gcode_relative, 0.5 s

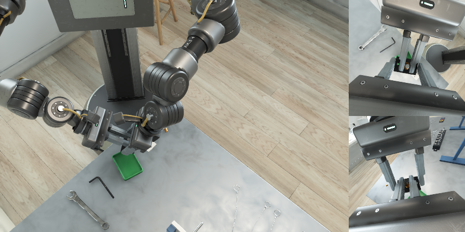R 619 58 164, 22 83 -52, 97 -26 -1, 13. L 619 59 160, -13 -48 -86, -97 26 1, 59. Camera 1049 122 959, -53 8 -84, 12 99 2

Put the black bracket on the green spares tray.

T1 G91 G1 X-1.2 Y-5.3 Z3.5 A0.0 B0.0 C0.0 S28.0
T2 G91 G1 X0.0 Y0.0 Z0.0 A0.0 B0.0 C0.0 S49.3
